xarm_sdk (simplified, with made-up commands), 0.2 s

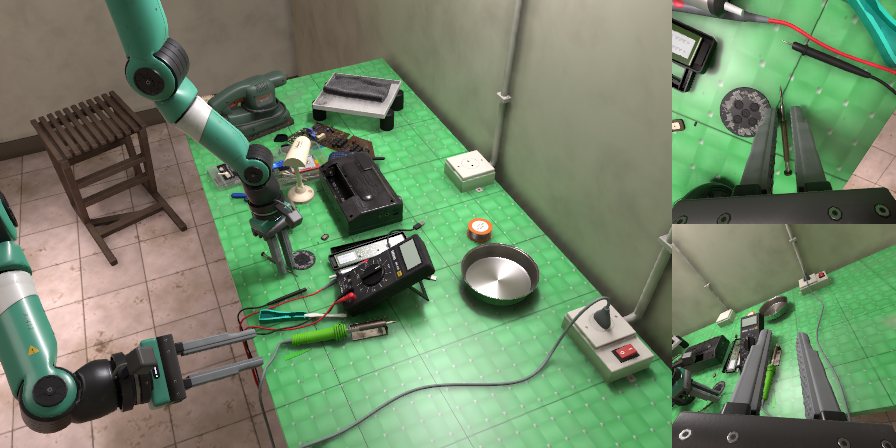R 312 -146 261, 65 70 -27, 53 -68 -50, 26. L 183 216 19, 16 -6 -99, -36 -93 0, 14. Base. Camera 613 -548 923, -28 68 -68, 94 33 -5
right.set_servo_cartesian([311.8, -145.7, 261.1, -118.5, -55.0, -18.9])
right.set_gripper_position(275)
left.set_servo_cartesian([183.3, 215.6, 18.8, 179.8, -9.8, -21.0])
left.set_gripper_position(145)
base.move(0.0, 0.0, 0.0)

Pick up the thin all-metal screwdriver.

right.set_servo_cartesian([311.9, -145.7, 261.0, -118.5, -55.0, -18.9])
left.set_servo_cartesian([182.6, 213.7, 14.9, 179.8, -9.8, -21.1])
base.move(-0.1, 0.1, 0.0)
